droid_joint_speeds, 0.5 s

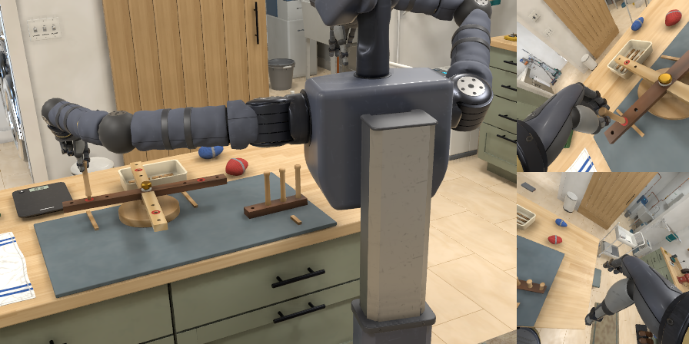R joints 120 27 -80 109 -94 98 -100, 466 -45 1353, 0 0 -100, 100 0 0, 96, tips 15 -12 123, 21 106 124, 4 106 125, -13 107 122, -28 104 102. L joints 76 82 -78 53 115 -57 -43, 501 689 1097, 2 -2 -100, -100 10 -2, 5, tips 15 -38 124, 24 -61 125, 6 -56 125, -10 -42 56, -22 -42 51. Torso joints 817. Base. Camera -1292 456 1771, 91 -13 -38, -16 -99 -5

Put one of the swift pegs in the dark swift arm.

[0.00, 0.00, 0.00, 0.00, 0.00, 0.00, 0.00, 0.00, 0.000, 0.000, 0.000, 0.000, 0.000, 0.000, 0.000, 0.000, 0.000, 0.000, 0.000, 0.000, 0.000, 0.000, 0.000, -0.05, -0.04, 0.01, -0.10, 0.10, -0.02, -0.10, 1.00, 0.002, -0.008, -0.004, -0.001, 0.006, -0.003, 0.000, 0.005, -0.003, 0.000, 0.000, 0.000, 0.000, 0.000, 0.000, 0.000, 0.000, 0.000, 0.000]
